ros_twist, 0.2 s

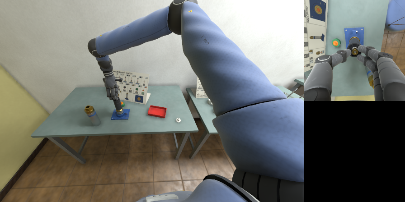R 810 76 215, 0 0 -100, -94 35 0, 17, tips 0 -21 177, 15 19 178, -15 19 178. Base. Head -16 41. Camera 139 -26 707, 72 -21 -66, -28 -96 0

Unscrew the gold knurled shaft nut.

twist: {linear: {x: -0.003, y: -0.006, z: -0.001}, angular: {x: 0.01, y: -0.01, z: -1.86}}
gripper: {position: 0.017}
thumb: {thumb_x: 0.000, thumb_y: 0.000, thumb_z: 0.000}
index: {index_x: 0.000, index_y: 0.000, index_z: 0.000}
middle: {middle_x: 0.000, middle_y: 0.000, middle_z: 0.000}
cmd_vel: {linear: {x: 0.000, y: 0.000}, angular: {z: 0.00}}
head: {pan: 0.00, tilt: 0.00}
